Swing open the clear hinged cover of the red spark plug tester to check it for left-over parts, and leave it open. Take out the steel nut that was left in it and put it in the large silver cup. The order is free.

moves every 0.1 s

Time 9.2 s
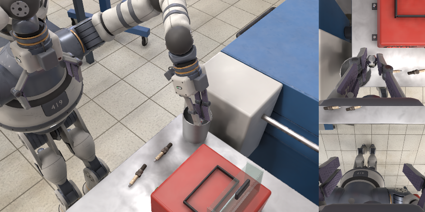C548 R439628377500600500432500427120e378595360 L529666392527593474432499427020e504622472

L498507547511500511500
L499505534508500508500
L499502518505500505500
L500501507
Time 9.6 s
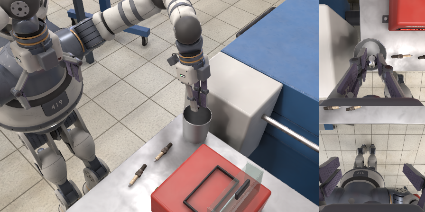C548 R439628377500600500432500427120e378595360 L528668404517597483432499427020e504624479

hold
hold
hold
L501511500501500501500
L501522500502500502500
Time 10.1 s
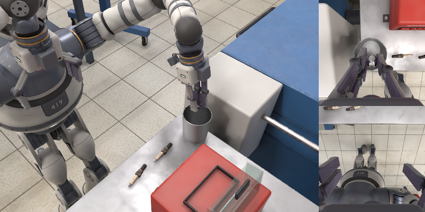C548 R439628377500600500432500427120e378595360 L528669404517597484432500427020e505624479

L501532500503500503500
L501534501504500503500
L501534500504500504500e507515493
L501531500503500504500
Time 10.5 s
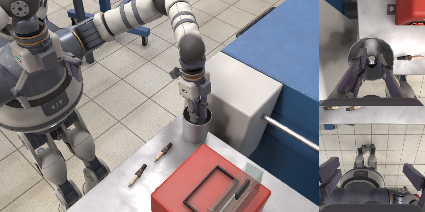C548 R439628377500600500432500427120e378595360 L529683404512599489432500427020e507629476

L502528499503500504500
L503524499503500503500
L502519499503500502500
L501513500502500501510
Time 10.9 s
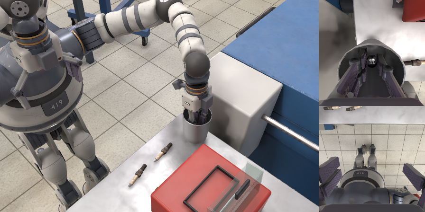C548 R439628376500600500432500427120e378595360 L530693404508599493432500427020e509632473

L500507500501500501506
hold
hold
hold
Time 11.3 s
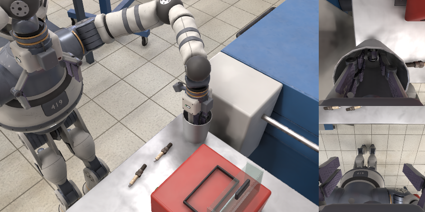C548 R439628377500600500432500427120e378595360 L530694404507600494432500427030e509633472

hold
hold
hold
L499487501498500498500
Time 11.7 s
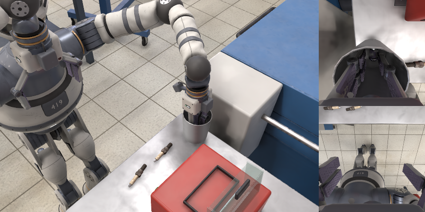C548 R439628377500600500432500427120e378595360 L529694404507600494432500427026e509633472

L498474501496500496500
L498462501495500495500
L498457501495500496500e494487512
L498452501495500496500e494487509
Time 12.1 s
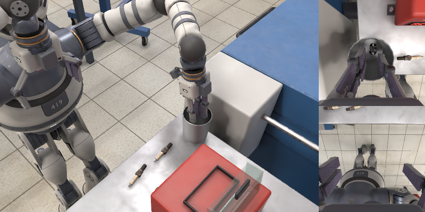C548 R439628377500600500432500427120e378595360 L529678404513598487432499427026e507628477

L497451503496500495503
L490459508497500496500
L483468513498500498539
L479478517
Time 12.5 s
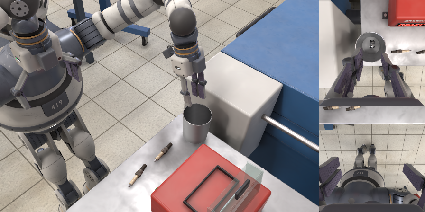C548 R439628377500600500432500427120e378595360 L524662408518597482432500427050e503622482

L479483517501500500540
L482488515501500500540
L486492511501500501540
L493496506501500501529
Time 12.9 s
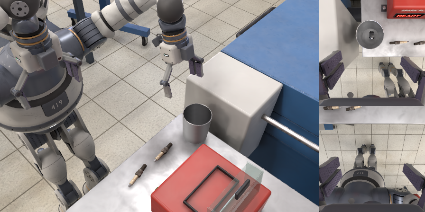C548 R439628377500600500432500427120e378595360 L517658413518597483432500427119e501620488

hold
hold
L499501500
hold
